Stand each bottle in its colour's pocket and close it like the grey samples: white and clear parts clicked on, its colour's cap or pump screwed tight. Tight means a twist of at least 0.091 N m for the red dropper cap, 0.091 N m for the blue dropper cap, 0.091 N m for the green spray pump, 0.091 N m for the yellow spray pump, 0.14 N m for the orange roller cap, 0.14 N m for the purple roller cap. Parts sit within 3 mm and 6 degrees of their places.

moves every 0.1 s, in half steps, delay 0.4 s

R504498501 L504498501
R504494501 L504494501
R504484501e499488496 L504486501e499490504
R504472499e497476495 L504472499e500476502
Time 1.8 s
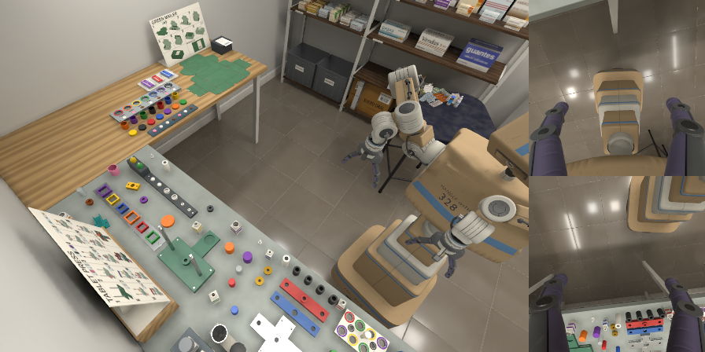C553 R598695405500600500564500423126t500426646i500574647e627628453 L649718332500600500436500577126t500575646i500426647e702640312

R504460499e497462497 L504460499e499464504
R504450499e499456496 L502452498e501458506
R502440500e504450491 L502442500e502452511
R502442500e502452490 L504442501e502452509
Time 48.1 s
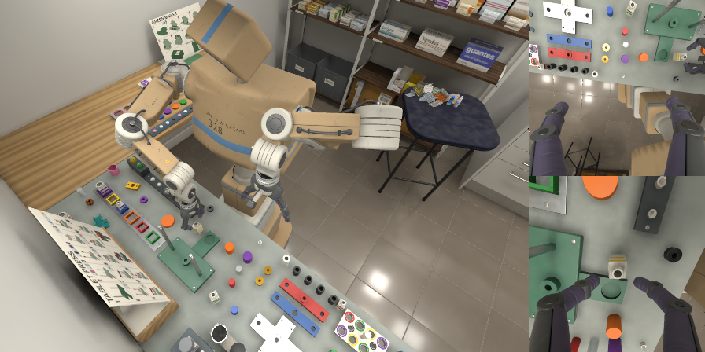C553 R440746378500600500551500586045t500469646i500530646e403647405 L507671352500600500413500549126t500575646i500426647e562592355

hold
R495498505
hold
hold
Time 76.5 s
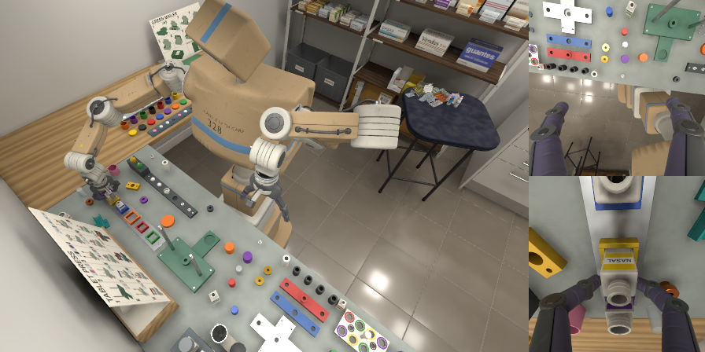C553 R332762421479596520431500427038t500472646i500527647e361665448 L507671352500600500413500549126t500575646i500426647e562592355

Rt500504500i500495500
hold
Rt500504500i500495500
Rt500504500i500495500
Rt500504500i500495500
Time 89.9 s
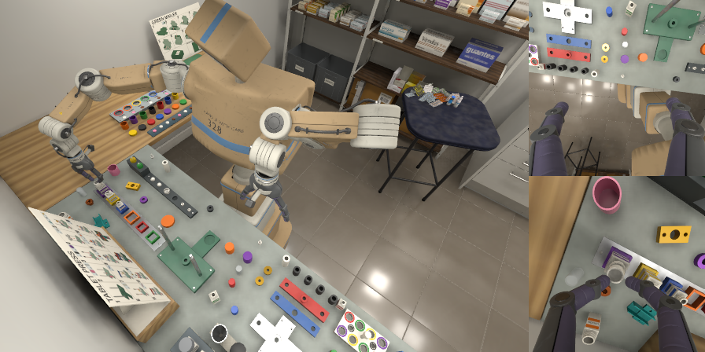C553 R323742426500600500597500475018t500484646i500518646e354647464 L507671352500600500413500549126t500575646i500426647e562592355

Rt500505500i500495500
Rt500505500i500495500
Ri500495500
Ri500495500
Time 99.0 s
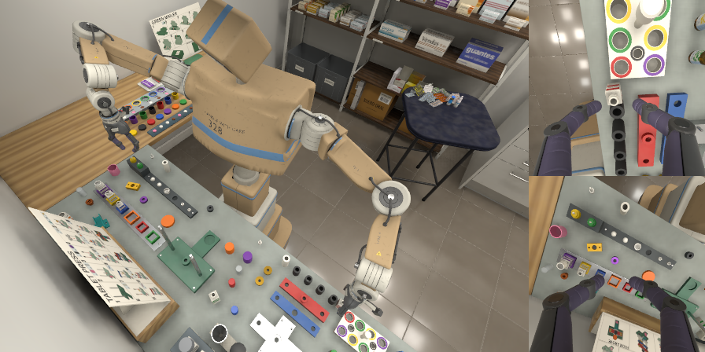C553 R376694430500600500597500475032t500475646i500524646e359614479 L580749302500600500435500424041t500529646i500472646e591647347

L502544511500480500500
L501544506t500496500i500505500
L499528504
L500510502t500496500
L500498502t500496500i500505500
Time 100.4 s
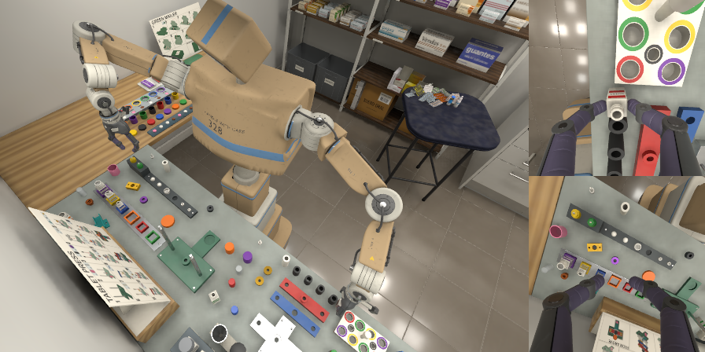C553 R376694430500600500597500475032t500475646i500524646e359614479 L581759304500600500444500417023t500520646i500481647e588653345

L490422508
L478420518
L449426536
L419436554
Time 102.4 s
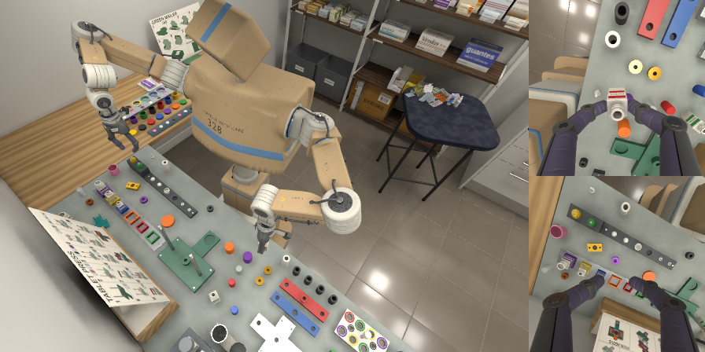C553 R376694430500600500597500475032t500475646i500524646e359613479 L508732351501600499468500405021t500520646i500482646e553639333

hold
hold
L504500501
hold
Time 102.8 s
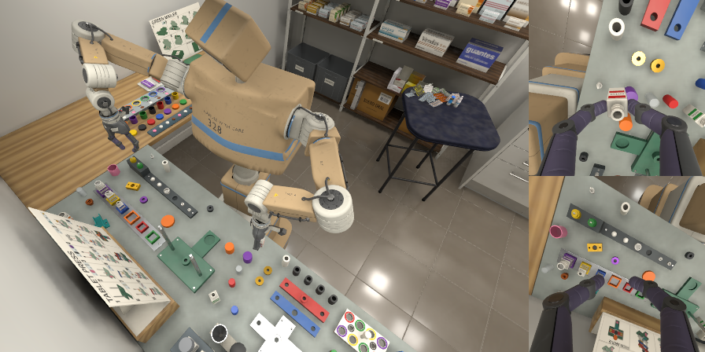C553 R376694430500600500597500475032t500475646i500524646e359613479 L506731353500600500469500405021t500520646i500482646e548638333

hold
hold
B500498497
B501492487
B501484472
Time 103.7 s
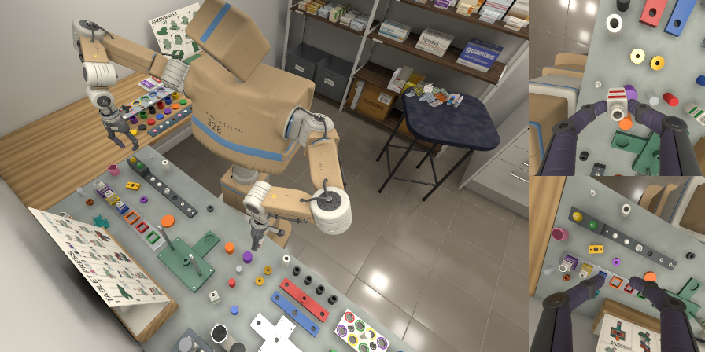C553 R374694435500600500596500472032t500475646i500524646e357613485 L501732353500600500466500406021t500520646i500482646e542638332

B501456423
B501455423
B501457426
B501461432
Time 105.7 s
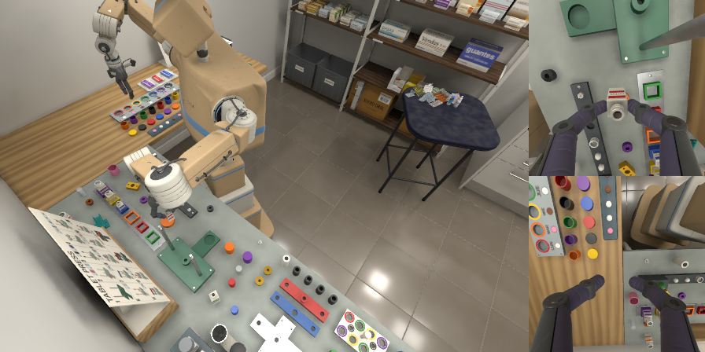C553 R351694514500600500572500431032t500475646i500524646e360613566 L412734381501600496428498430021t500520646i500482646e446639349

L429564505489494504500
L460554504493498505500
L485530501
hold
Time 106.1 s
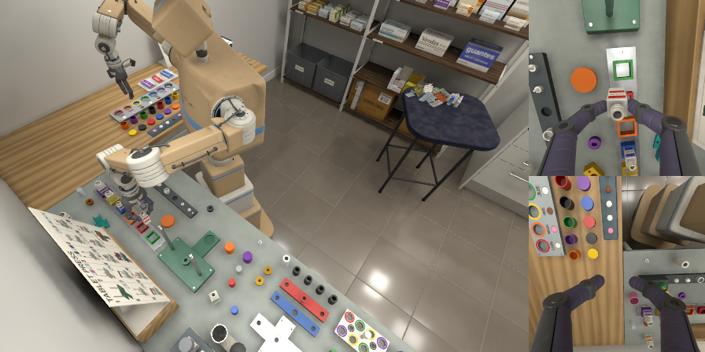C553 R351694514500600500572500431032t500475646i500524646e360613566 L387742381503599486434491425021t500520646i500482646e428644368

hold
hold
hold
L506498501498498502500
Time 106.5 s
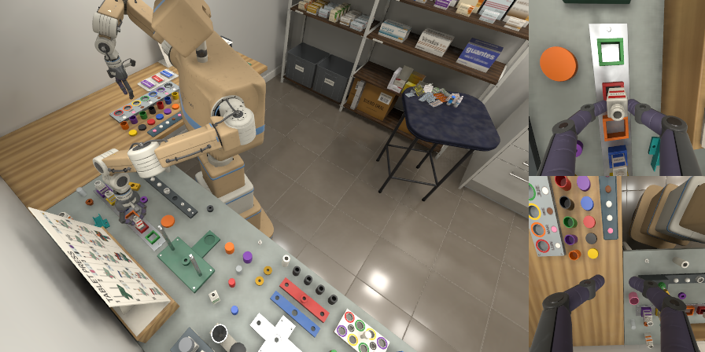C553 R351694514500600500572500431032t500475646i500524646e360613565 L378751382502598482436487424021t500520646i500482646e421653382

L507502504495496503500
L507506504
L505508503
L504506499
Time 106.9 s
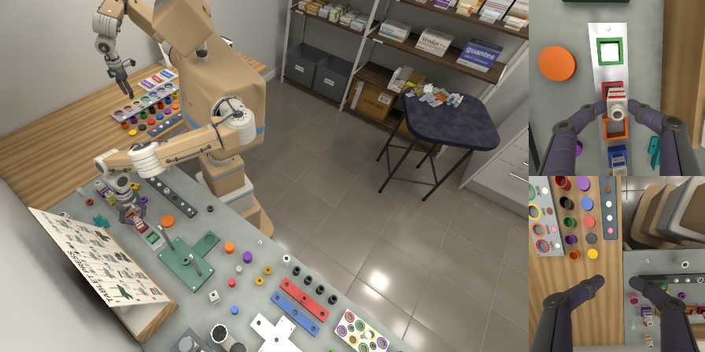C553 R351694514500600500572499431032t500475646i500524646e360613565 L378751382501598481436486424021t500520646i500482646e421654382

L504506501
L505504503
L505502505
L504502501508500500500
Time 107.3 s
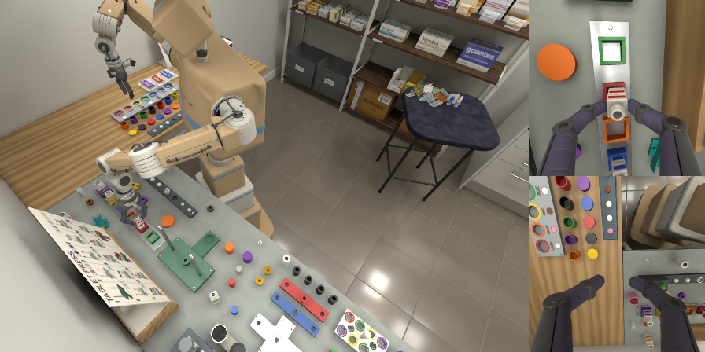C553 R351694514500600500572499431032t500475646i500524646e360613565 L379753383501598480437484424021t500520646i500482646e421655383

L503504495516500501500
L505504489518500502500
L505506489518500504500
L504506491518500504500
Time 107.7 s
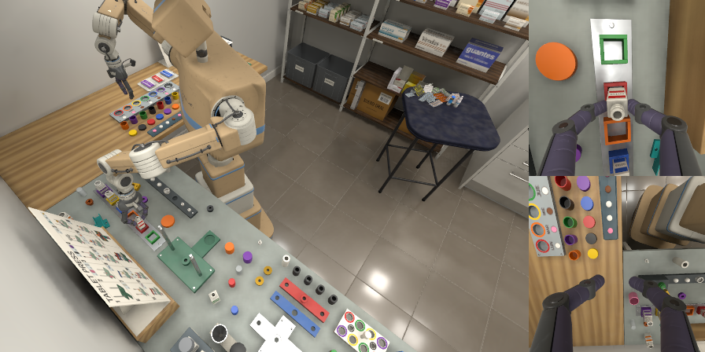C553 R351694514500600500572499431032t500475646i500524646e360613565 L379754383501598480437485424021t500520646i500482646e421656383

L506506491516500501500
L505508495
L505510497
hold
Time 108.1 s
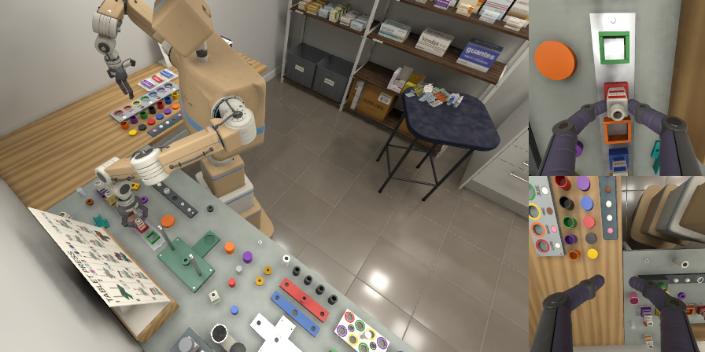C553 R351694514500600500572500431032t500475646i500524646e360613565 L379756382499600492437494422021t500520646i500482646e424656378

hold
hold
hold
hold
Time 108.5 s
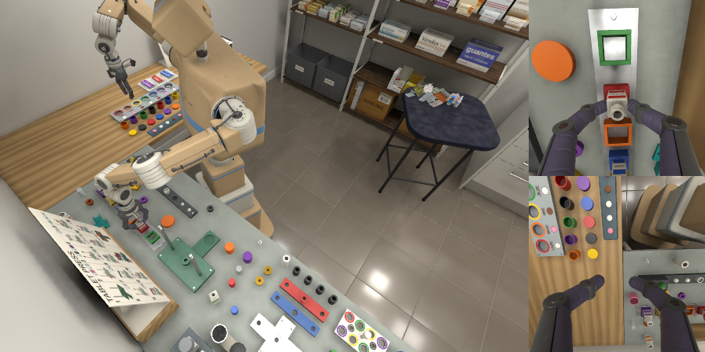C553 R351694514500600500572499431032t500475646i500524646e361613566 L379758381499600498437498422021t500520646i500482646e425658376

hold
L504496501
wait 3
Lt500495498i500507498
L504496499t500501500i500501500
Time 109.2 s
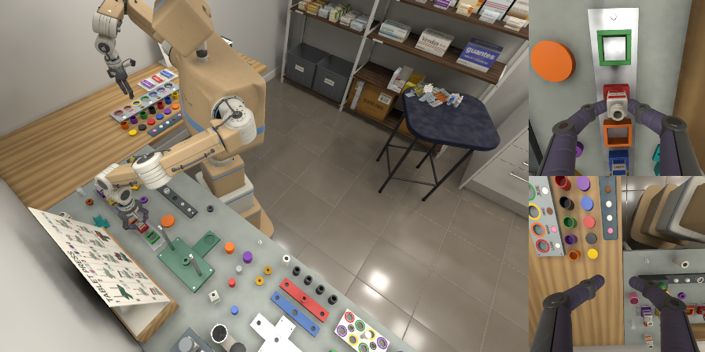C553 R351694514500600500572499431032t500475646i500524646e361613566 L379758381499600498437498422021t500520646i500482646e425658376

Lt500502500i500498500
L504490499t500504500i500496500
L504468501t500504500i500496500
L504442499
L510424492t500501500i500497500e508444473
L518416483t500505500i500493500e515436467
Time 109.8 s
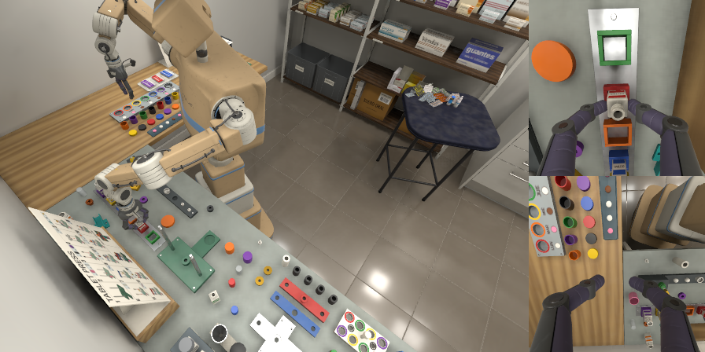C553 R351694514500600500572499431032t500475646i500524646e360613566 L379758381499600498437498422024t500521646i500481647e425658375

L529400470t500506500i500493500
L538388459502504500500i500494500
L544386446502512498500
L551386437502522498500e555414455
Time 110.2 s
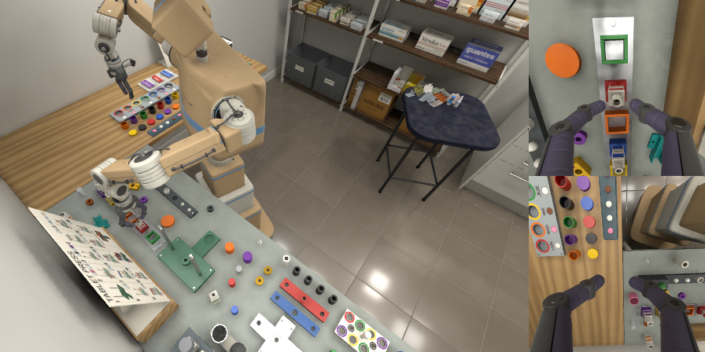C553 R351694514500600500572499431032t500475646i500524646e360613566 L379748381499600498437497422031t500525646i500477647e426651371

L557402428503528497500e559418462
L563410418501530496500
L567420408503526497500
L568432404503522497500
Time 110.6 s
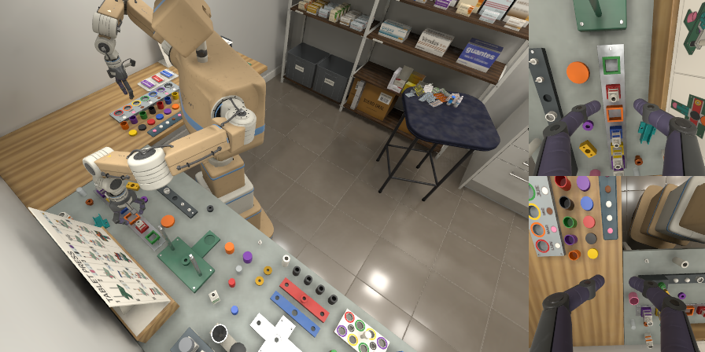C553 R351694514500600500572499431032t500475646i500524646e360613566 L386727373498600498435497424044t500531646i500470647e435635360

L571438399
L574446397
L579460399
L585476402498500500500
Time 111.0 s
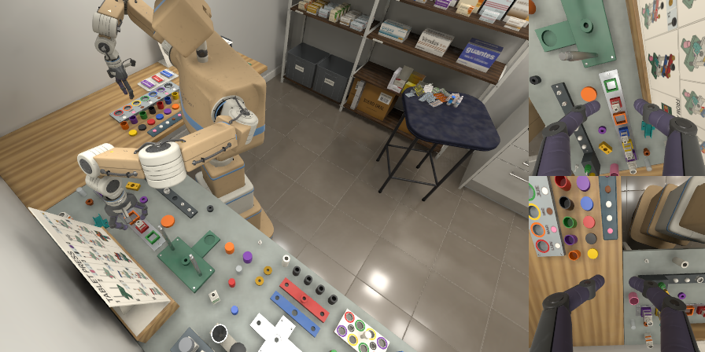C553 R351694514500600500572499431032t500475646i500524646e360613566 L397709357499600499421499438045t500531646i500470647e449621351

L594500406e564502479
L600524417
L598548433
L597568449
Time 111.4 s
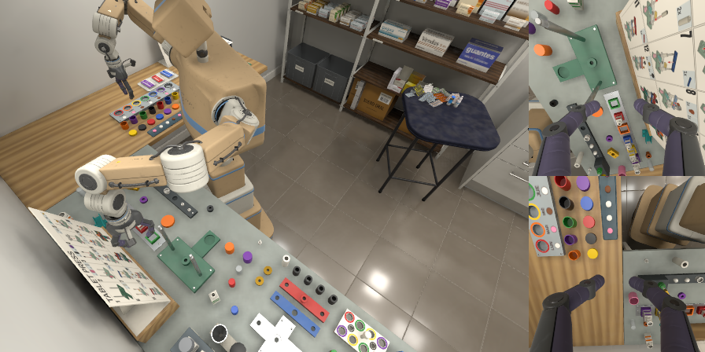C553 R351694514500600500572499431032t500475646i500524646e360613566 L411698336500600501418500443045t500531646i500470647e463616345

L594586465
L587596476
L583600483e554570487
L581602487e555576492
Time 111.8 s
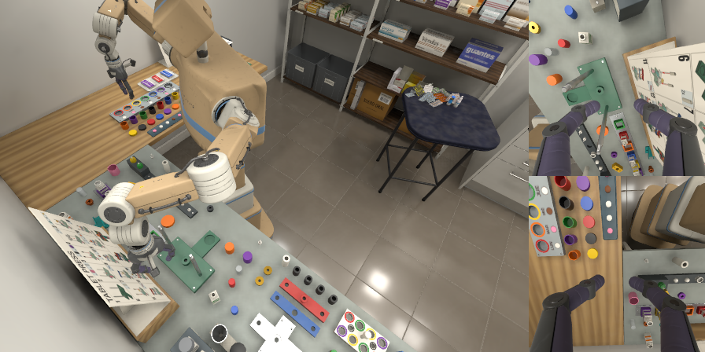C553 R351694514500600500572500431032t500475646i500524646e361614566 L431702318500600500418500443045t500531646i500470647e479619340

L581604487e550574497
L570598487e533556501
L553580491e518544502
L533556497e510534502
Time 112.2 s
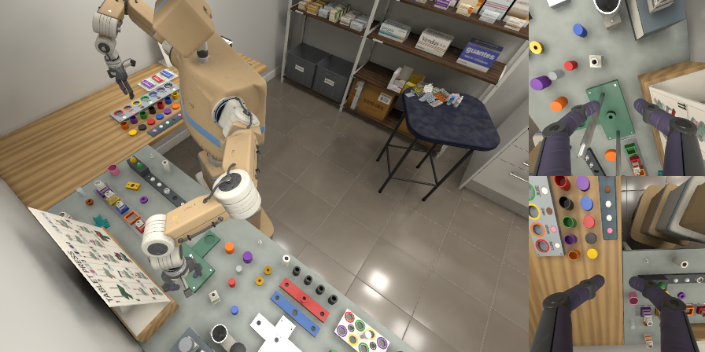C553 R351694514500600500572500431032t500475646i500524646e360614566 L448722312500600500418500443045t500531646i500470647e492631336

L515528499e502520500
L506508501e498504500
R502498502
hold
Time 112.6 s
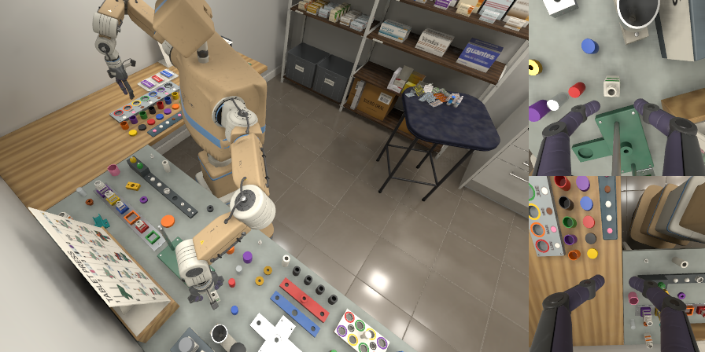C553 R351694514500600500572500431032t500475646i500524646e360613566 L463742309500600500418501443045t500531646i500470647e500643336

L501500504500502500500
L500516508500506500500
L500536510500510500500
L500546508500508500500
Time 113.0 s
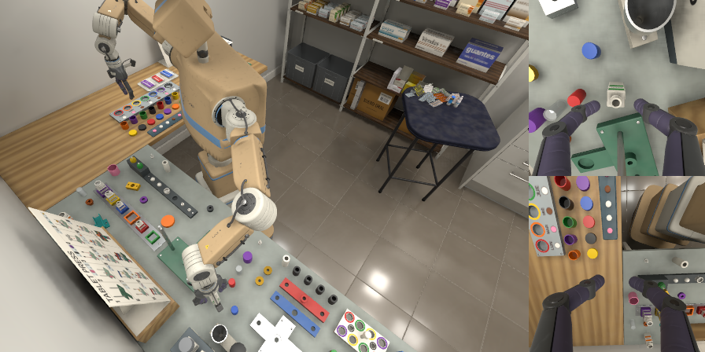C553 R351694514500600500572500431032t500475646i500524646e360613565 L465746308500600500418500443045t500531646i500470647e500646336

L501546504t500495500i500505500
L502530502
Li500505500
L500498502t500495500i500505500
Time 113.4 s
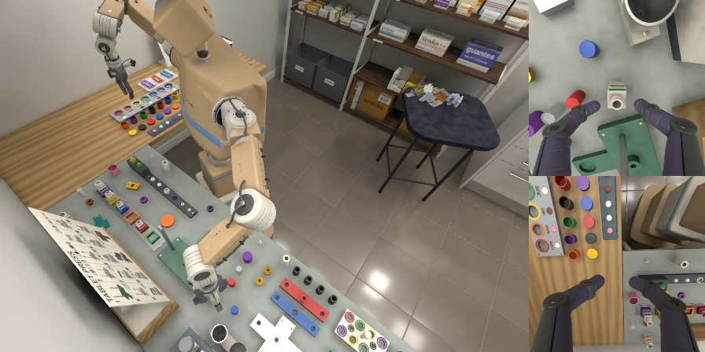C553 R351694514500600500572500431032t500475646i500524646e360613565 L465750309500600500416500446045t500531646i500470647e499647336

Lt500495500i500505500
Li500505500
Lt500495500i500505500
Lt500499500i500502500
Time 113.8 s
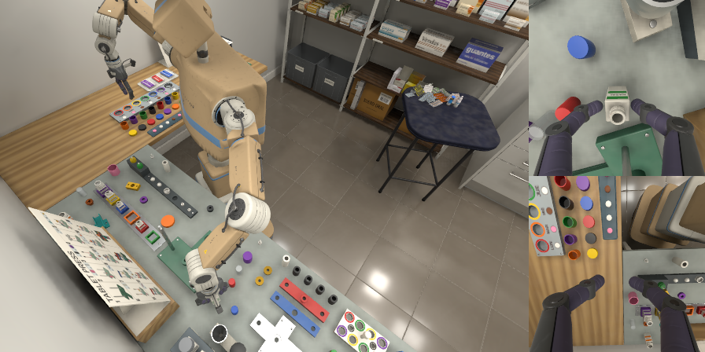C553 R351694514500600500572500431032t500475646i500524646e360613565 L465757310500600500415500447036t500526646i500474647e496650336

Lt500495498i500507497
L502498502t500492497i500513495
L502492502t500490497i500515495
L500466502t500490497
L497434503
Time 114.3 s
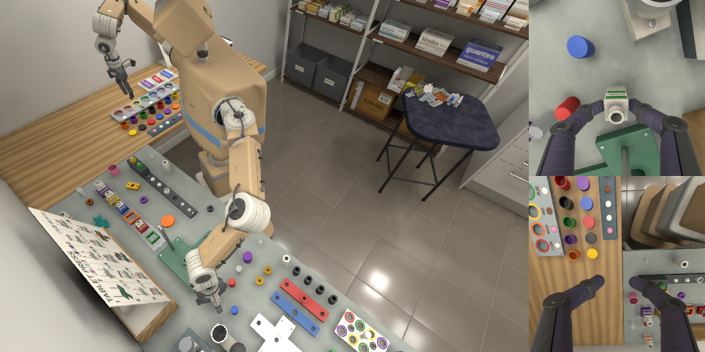C553 R351694514500600500572500431032t500475646i500524646e360613565 L464757310500600500415500447027t500522646i500478647e496650336

L485400505
L472380508
L453370510
L440374513
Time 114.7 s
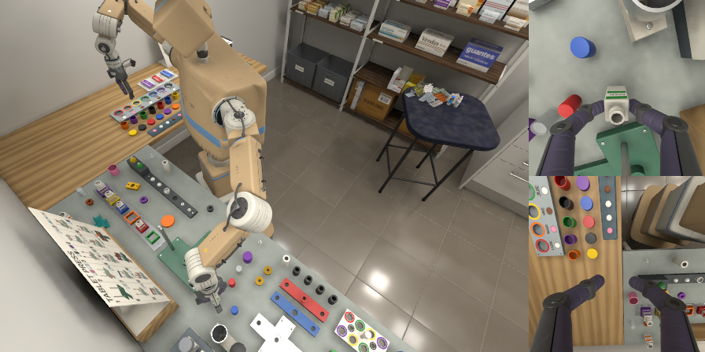C553 R351694514500600500572500431032t500475646i500524646e360613565 L464751310500600500415500447025t500521646i500479646e499647336

L422382518e444444496
L414390520e426430500
L406402527e414424508
L402412538e406426516
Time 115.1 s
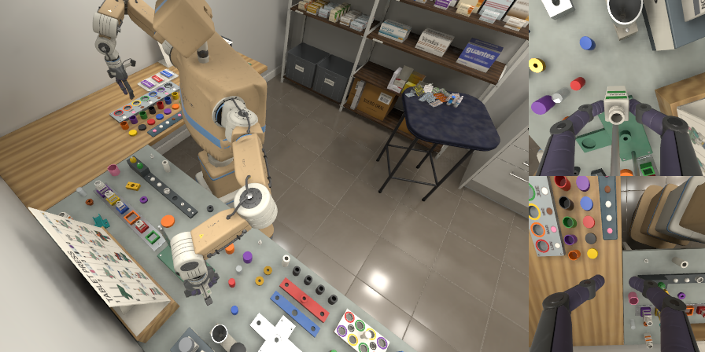C553 R351694514500600500572500431032t500475646i500524646e360613565 L458730311499600499415499447025t500521646i500479646e501642336

L396430553e407438523
L393446567498498500500e405444531
L399472578496490499500e411462532
L403490589492482500500e411480532
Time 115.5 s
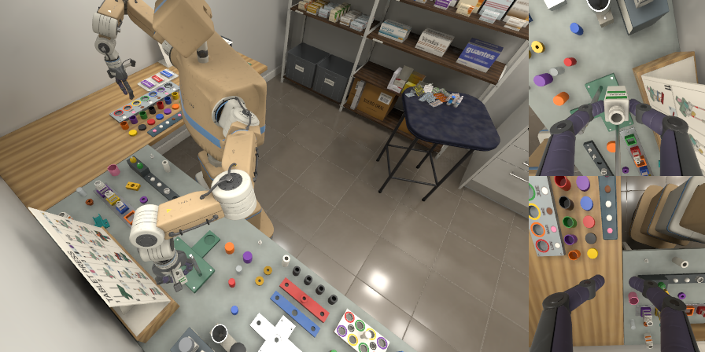C553 R351694514500600500572500431032t500475646i500524646e360613565 L440709315500600500415500447025t500521646i500479646e489629337

L407508598487478501500e411496534
L414520604487476501500e406496545
L426532607487474501500e405502551
L435542611487474503500e404514555
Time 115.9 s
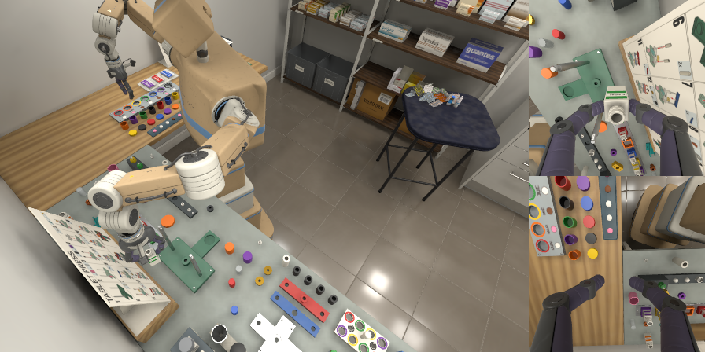C553 R351694514500600500572500431032t500475646i500524646e360613565 L418701329501600497418499443025t500521646i500479646e471617342

L453558604487478503500
L467574593489482504500
L479598575495488503500
L489616553500494502500
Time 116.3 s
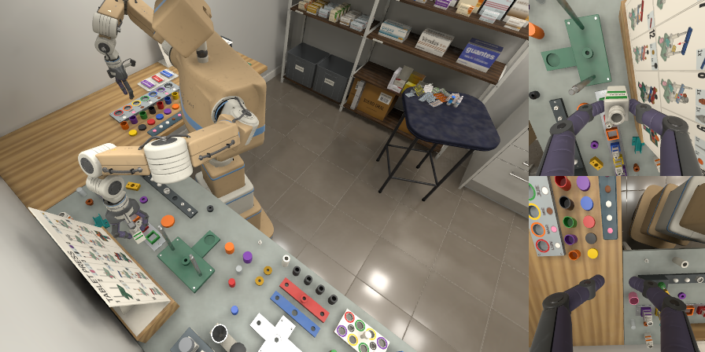C553 R351694514500600500572500431032t500475646i500524646e360613565 L401706350502599487428493431025t500521646i500479646e452616351

L495628532
L499622516
L503600507
L503570503
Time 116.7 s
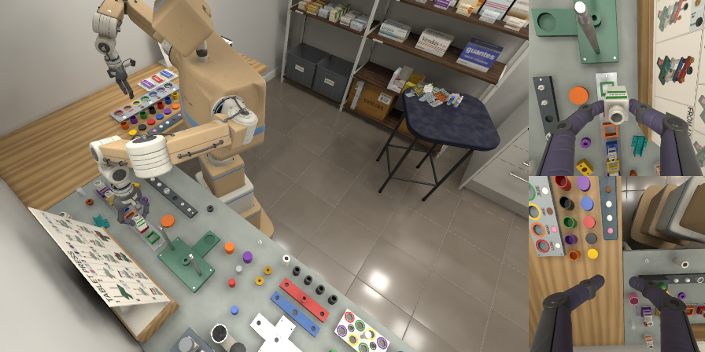C553 R351694514500600500572500431032t500475646i500524646e360613565 L394723368502598482436487424025t500521646i500479646e436625361

L502534498
hold
hold
L504498499
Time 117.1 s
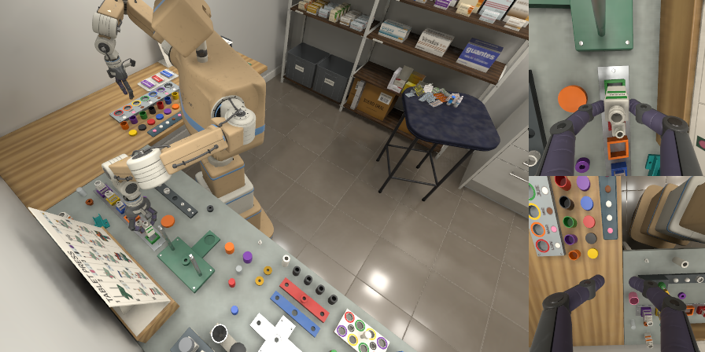C553 R351694514500600500572500431032t500475646i500524646e360613565 L393746372503598482437488424025t500521646i500479646e430643365

hold
L504502499500498502500
L505506497499496504500
L505510497499496504500
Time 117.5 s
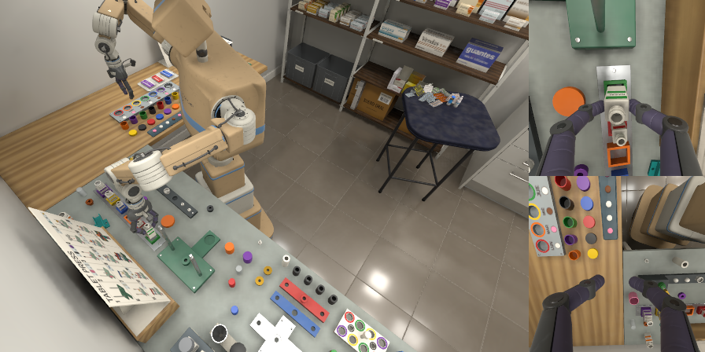C553 R351694514500600500572499431032t500475646i500524646e360613566 L393749372502598482437487424025t500521646i500479646e429646366

L502508498
L502506500
L503502505
L503502503502500500500
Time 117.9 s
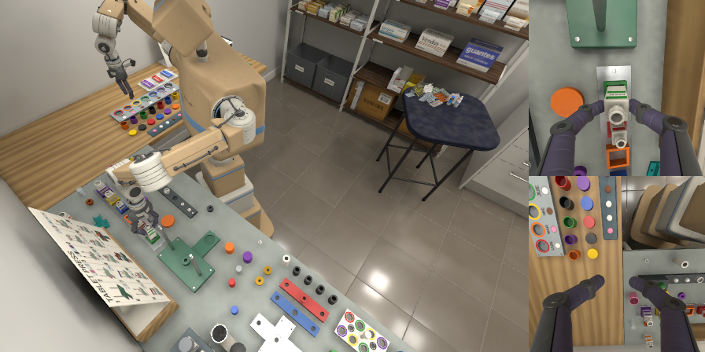C553 R351694514500600500572499431032t500475646i500524646e360613565 L393751371501598481438486423025t500521646i500479646e430647366

L502502498510500502500
L504504491516500501500
L505506489518500502500
L505506489516500503500
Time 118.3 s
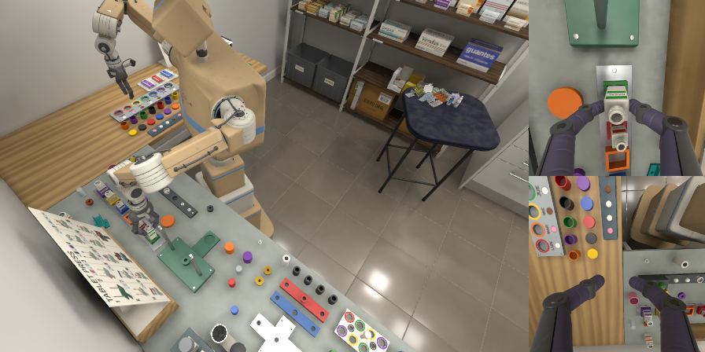C553 R351694514500600500572499431032t500475646i500524646e360613565 L393752372501598481439486422025t500521646i500479646e430648366

L504506491516500503500
L504506491514500503500
L503508495510500502500
L502510498504500501500
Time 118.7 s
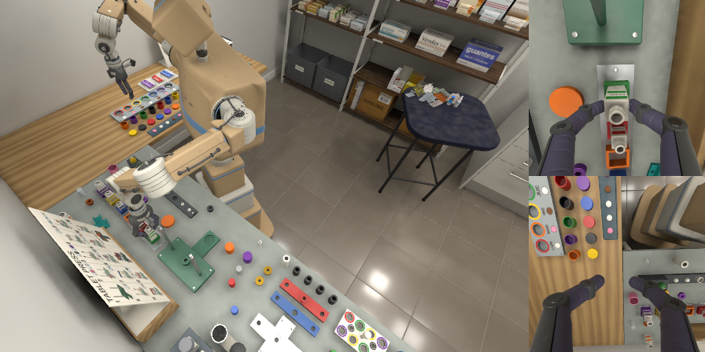C553 R351694514500600500572500431032t500475646i500524646e360613565 L393754371500600491439493421025t500521646i500479646e432649362

L504506501
hold
hold
R504516482500492500500t500498500i500502500 Lt500492498i500511497
